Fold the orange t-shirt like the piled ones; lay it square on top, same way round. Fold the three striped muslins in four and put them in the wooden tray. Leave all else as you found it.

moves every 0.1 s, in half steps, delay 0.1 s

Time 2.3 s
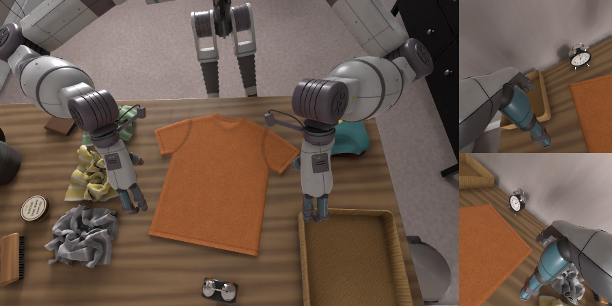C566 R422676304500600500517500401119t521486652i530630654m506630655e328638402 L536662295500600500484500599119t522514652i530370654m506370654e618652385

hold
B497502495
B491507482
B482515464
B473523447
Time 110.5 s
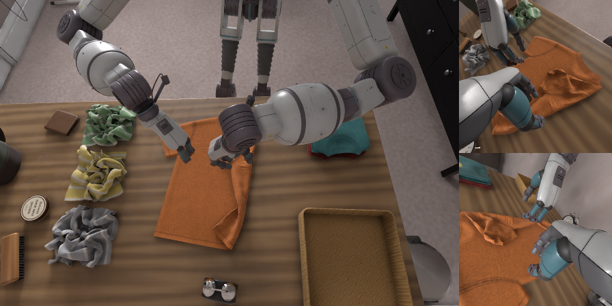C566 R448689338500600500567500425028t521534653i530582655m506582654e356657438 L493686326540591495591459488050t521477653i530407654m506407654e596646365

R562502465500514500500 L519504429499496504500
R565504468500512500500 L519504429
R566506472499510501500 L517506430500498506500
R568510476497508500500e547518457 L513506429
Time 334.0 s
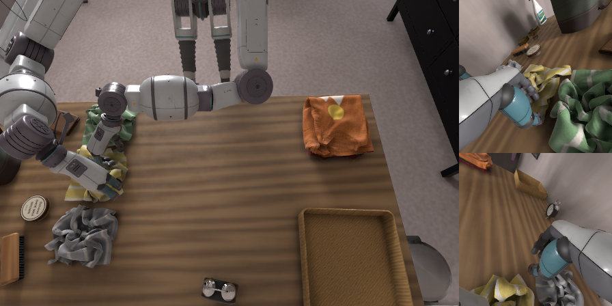C566 R395684307500600499582500442026t521534653i530581655m506581655e317655414 L377709344498600497559504580034t521470653i530415654m506415654e507675389

Lt501499499
hold
Li499500501
Lt500501500i499498500
Lt500498500i500501500m500501500
Lt500493499i500503499m500502499
Lt501490498i500506499m500503499
Lt500493499i500504499
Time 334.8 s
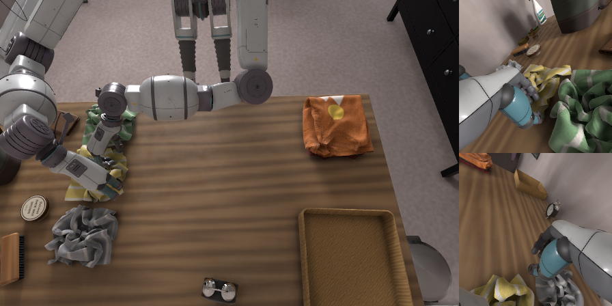C566 R395684307500600499582500442026t521534653i530581655m506581655e317655414 L377709344498600496559504580030t522466652i530416654m506416654e507675389

Lt500498500i500502500
Lt499502501i500499501m500501501
Lt500499500i500501500m500502501
L500506500t501487496i500509497m500506499
Lt503474491i500518494m501510497
L501506501t503473489i499519494m501511496
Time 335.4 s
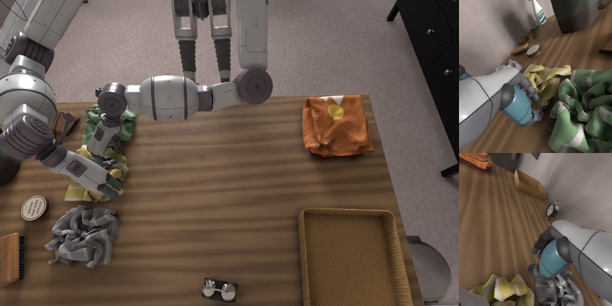C566 R395684307500600499582500442026t521534653i530581655m506581655e317655414 L377709344498600497559504580016t522457651i530422653m506420653e507675389

L501504501m500508498
Lt502486494i500511496m500506499
L500504500t503486495i500513496m500504500
L500506500t503485494i500515495m500504500
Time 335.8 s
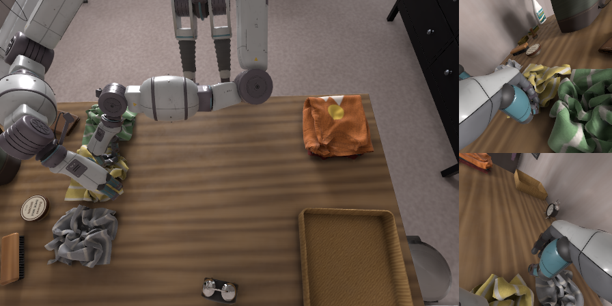C566 R395684307500600499582500442026t521534653i530581655m506581655e317655414 L377710344498600497559504580000t522442646i529430651m506431650e507675389

Lt503484493i499516494m500504499
Lt504482492i499517493m500505499
hold
Lt504481491i500518493
L501508499m500504499
Lt504480491i500519493
L501506499
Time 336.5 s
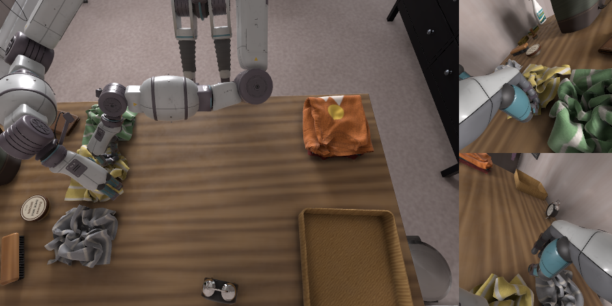C566 R395684307500600499582500442026t521534653i530581655m506581655e317655414 L377710344497600497559504580000t521442648i529431652m506436651e507675389

Lt504479490i500519492m501504498
L501508499t505478490i500520492m501505499
Lm500505498
Lm500505498
L501508499t505476489i500521491m500505498
hold
Lt505476488
Lt505475488i502523490m501506497
hold
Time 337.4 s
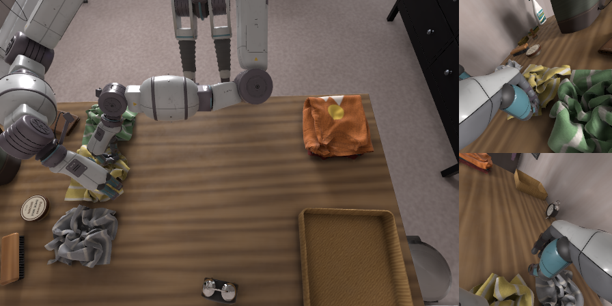C566 R395684307500600499582500442026t521534653i530581655m506581655e317655414 L377709344497600497559504580000t520442649i527431654m506438652e507675389

hold
hold
L501500499
L501492499
L500478500
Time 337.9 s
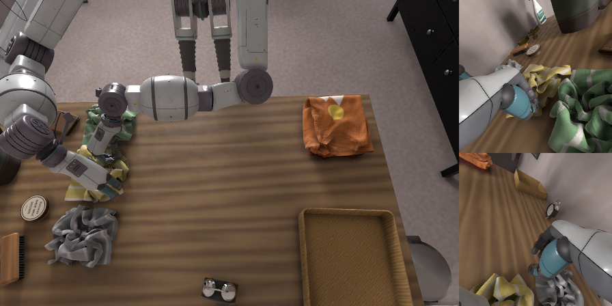C566 R395684307500600499582500442026t521534653i530581655m506581655e317655414 L377709344498600497559504580000t520442650i525430654m506438652e507675389

L500464503
L506458511500502500500
L514462520501504499500
L523470528501504499500
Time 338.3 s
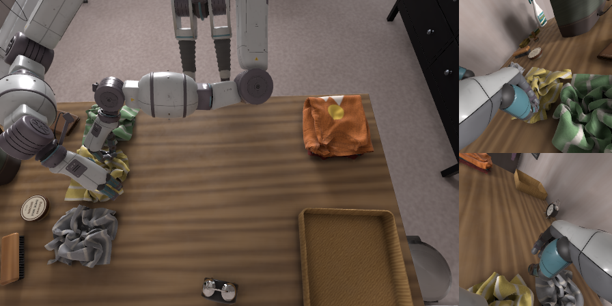C566 R395684307500600499582500442026t521534653i530581655m506581655e317655414 L378703346498600497560504580000t520442650i525430654m506438652e507674388

L522482527501504499500
L513494518
L503500506
Le500494494
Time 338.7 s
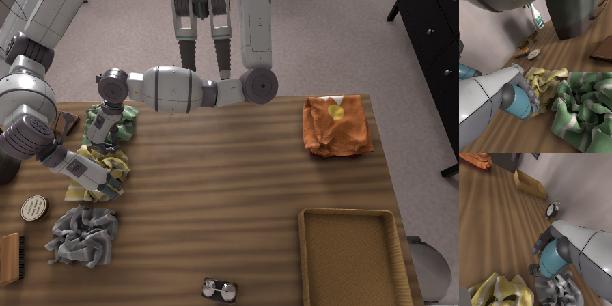C566 R395684307500600499582500442026t521534653i530581655m506581655e317655414 L382699350498600497562503578000t520442650i525430654m506438652e511673388

Lt505479489i504521491m500505497
Lt504486493i504516494m499502499
Lt502493496i502511496m499500500
Rt500498500i500502500m500502500 Lt500498498i499507497m499498501
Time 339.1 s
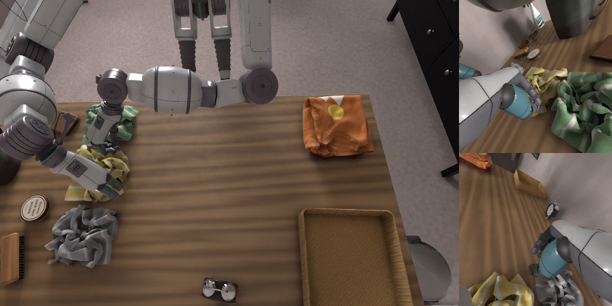C566 R395684307500600499582500442026t521534653i530581655m506581655e317655414 L381699350498600498562503579000t522442649i531431654m505438652e511673387

R499502501501498501500t500496500i500504500m500504500 L499500499499498501500t500507500i500499499m499491502
R497506500503496506500 L499500499497498503500t499521503i501487502m499487502
R496508501504492510500 L497500497494496503500t499527503i501481502m500479502
R496510501506490511500 L499500496493496504500i499485501
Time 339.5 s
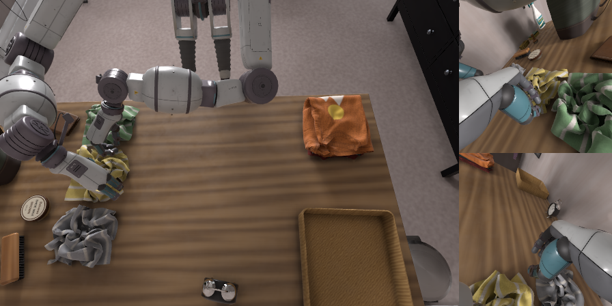C566 R395685307498600501583502444034t521531653i530585655m506585655e317655413 L381699350497600497561504579011t521456651i531424655m504427654e511673387

R494512503507490513500 L497500494493494504500t500510501
R493514502509488514500 L497500494492494506500i499499500m501498500
R493512502507488515500 L497500494492494506500t501500501
R492514503507488515500 L497500494492494506500i500501500
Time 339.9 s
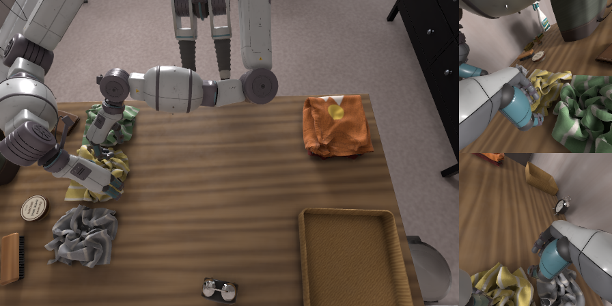C566 R393687307489599505586512451034t521531653i530585655m506585655e319653410 L380699348494599491557511581037t521471653i530413655m505414655e511675388

R493514504507488515500 L497500494492492506500t500499500
R494514503507488515500 L497500494492492506500t500499500
R494514503509488514500 L497502494490494504500t500499500
R493512502509488514500 L497502494490494504500t500499500i500501499
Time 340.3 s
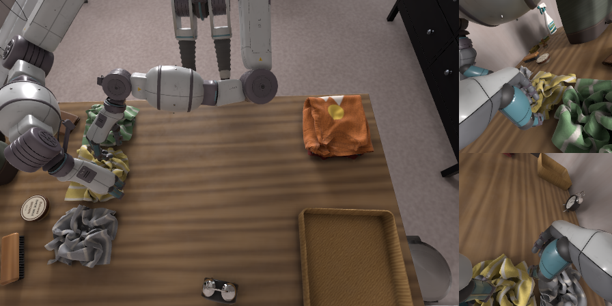C566 R391690308478597508588524459034t521531653i530585655m506585655e322651406 L380699347491599485553517583036t521470653i530414655m506414655e512677390

R492514503507488515500 L497502494492494506500
R492516503507488515500 L497502494492494506500
R492520506506490514500 L497504494492494506500
R490526507507490513500 L496508496490494504500
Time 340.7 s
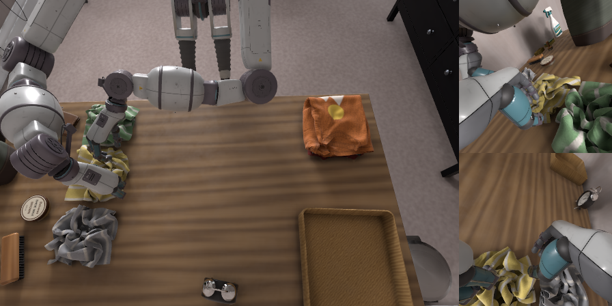C566 R389693309467594511588534468034t521531653i530585655m506585655e324650402 L379699345488597479549524584035t521470653i530415654m506414655e512679392

R487530507506492511500 L497512494490494504500
R487526504503494508500 L499514496490494504500e503510511
R487528504503496508500 L500516497492494506500e504512513
R489528506502496507500 L499516499492496506500e503514511
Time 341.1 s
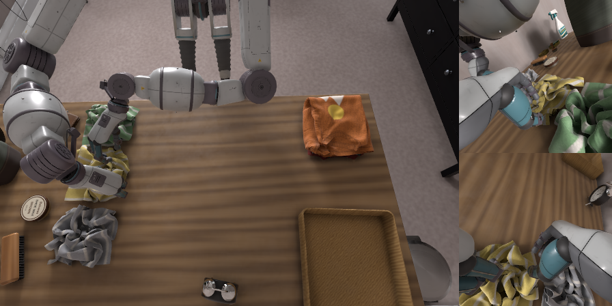C566 R387698310461591512587541473034t521531653i530585655m506585655e326650401 L379701344486595473545530584035t521470653i530415654m506414655e512682395

R492526506502496507500 L499518499493496504500e502516513
R490522504502498507500 L499516496492496503500e500512511
R493516502 L499510499
R496514501500498503500 L500508500496498501500
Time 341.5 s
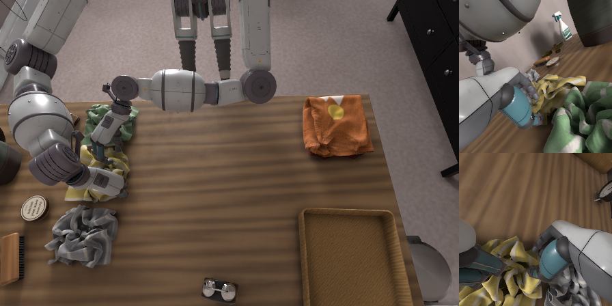C566 R384703311455589513585546476034t521531653i530585655m506585655e326651401 L378705343484593467540536584035t521470653i530415654m506414655e512684397

L500504500
hold
hold
R499500501
R499502501 L500502500
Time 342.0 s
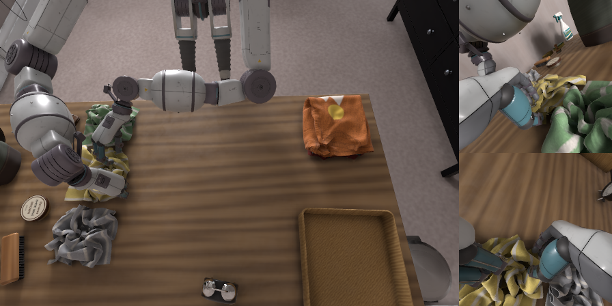C566 R384704311455588512585547477034t521531653i530585655m506585655e326651401 L378705343484593466540538584035t521470653i530415654m506414655e512685398

R497504500 L499504499
R497504500
R497504500 L499504499
R499504501
